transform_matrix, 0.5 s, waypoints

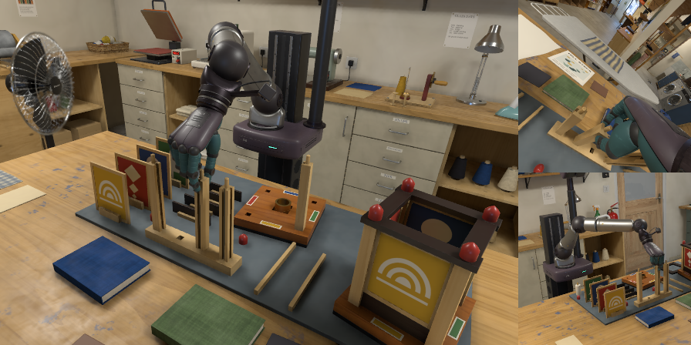R 734 232 184, 0 0 -100, 100 1 0, 7, tips 15 30 124, 16 59 125, 6 44 68, -10 40 60, -21 40 54. Base. Camera 1188 608 493, -79 -44 -44, -50 86 5
matrix: -0.014 1.000 0.000 0.734 1.000 0.014 -0.001 0.232 -0.001 0.000 -1.000 0.184; gripper: 0.007; thumb: 0.015 0.030 0.124; index: 0.016 0.059 0.125; middle: 0.006 0.044 0.068; ring: -0.010 0.040 0.060; little: -0.021 0.040 0.054
base: 0.000 0.000 0.000

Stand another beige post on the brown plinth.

matrix: -0.014 1.000 -0.001 0.732 1.000 0.014 -0.001 0.234 -0.001 -0.001 -1.000 0.211; gripper: 0.000; thumb: 0.016 0.041 0.121; index: 0.017 0.050 0.122; middle: 0.006 0.044 0.063; ring: -0.010 0.042 0.057; little: -0.022 0.042 0.051
